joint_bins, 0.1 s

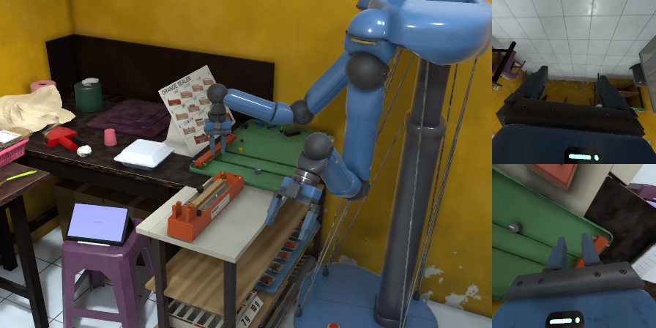R joints -18 34 77 0 -110 81, 595 -43 104, 0 0 -100, 89 46 0, 30. L joints 66 -7 145 0 -104 0, 228 544 198, 23 51 -83, -91 41 0, 94. Torso joints 620. Base. Camera 63 1641 932, 22 -87 -45, -97 -25 2

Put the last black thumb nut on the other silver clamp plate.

137 127 128 128 128 109 98 128 128 128 128 128 128 255 128 128 128 128
